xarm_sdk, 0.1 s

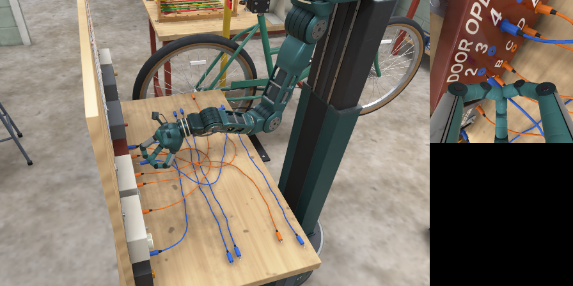R 623 43 129, 62 -8 -78, -77 10 -63, 1, tips 0 -6 134, 9 5 137, -9 5 137. Base. Camera 796 858 938, -33 -67 -66, -91 41 5
arm.set_servo_cartesian([622.7, 42.7, 128.9, -141.3, 0.0, -97.7])
arm.set_gripper_position(6)
arm.move_thumb(0.0, -5.8, 133.9)
arm.move_index(8.6, 5.0, 137.2)
arm.move_middle(-9.2, 5.3, 137.1)
base.move(0.0, 0.0, 0.0)

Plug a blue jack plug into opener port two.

arm.set_servo_cartesian([627.6, 41.7, 128.9, -141.2, 0.0, -97.7])
arm.set_gripper_position(0)
arm.move_thumb(0.0, -1.8, 131.7)
arm.move_index(-1.4, -1.0, 129.1)
arm.move_middle(0.8, -0.7, 128.9)
